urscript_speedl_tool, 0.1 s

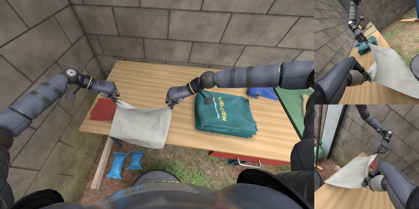R 67 515 343, -24 97 -8, -97 -24 1, 0, tips 7 51 121, 19 36 120, 6 46 63, -10 43 56, -22 42 51. L -219 514 386, 25 97 0, -97 25 -6, 0, tips 7 -49 123, 19 -40 122, 6 -46 62, -10 -43 56, -22 -42 51. Base. Head -5 55. Camera 1495, 0 82 57, 100 0 0

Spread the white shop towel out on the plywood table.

speedl(in_tool([-0.123, -0.029, 0.034, 0.04, -0.12, -0.06]), a=5) # right
rq_move(255) # right
set_thumb([0.000, 0.000, 0.000]) # right
set_index([0.000, 0.000, 0.000]) # right
set_middle([0.000, 0.000, 0.000]) # right
set_ring([0.000, 0.000, 0.000]) # right
set_little([0.000, 0.000, 0.000]) # right
speedl(in_tool([-0.116, -0.019, 0.046, -0.01, -0.15, -0.03]), a=5) # left
rq_move(255) # left
set_thumb([0.007, -0.017, -0.007]) # left
set_index([0.005, 0.015, -0.014]) # left
set_middle([0.000, 0.000, 0.000]) # left
set_ring([0.000, 0.000, 0.000]) # left
set_little([0.000, 0.000, 0.000]) # left
set_base([0.000, 0.000, 0.00])
set_head([0.00, 0.00])
